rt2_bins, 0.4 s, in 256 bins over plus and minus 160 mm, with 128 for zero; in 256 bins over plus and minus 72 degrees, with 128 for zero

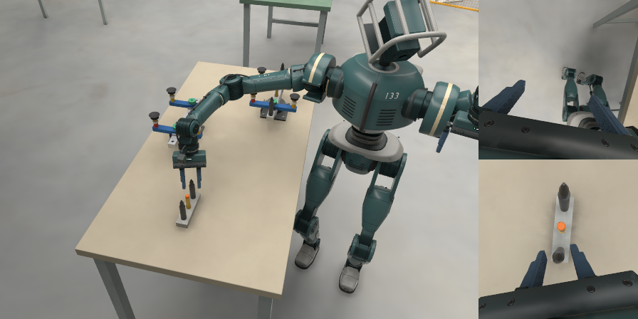R 559 -457 86, 29 19 -94, 54 -84 0, 42. L 289 300 344, 0 0 -100, 0 -100 0, 110. Base. Camera 1315 143 1065, -65 -35 -67, -48 88 1

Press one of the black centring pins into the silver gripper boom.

0 128 128 116 128 128 128 159 128 128 128 128 128 128 0 128 128 128
